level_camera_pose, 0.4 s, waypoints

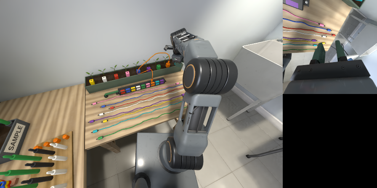R 265 387 561, 38 91 17, 53 -36 77, 32. Base. Head 1 53. Camera 603, 0 80 60, 100 0 0
R566597390538591517553464577032 B500500500 E500500

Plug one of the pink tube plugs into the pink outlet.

R568611385559580512518472594032
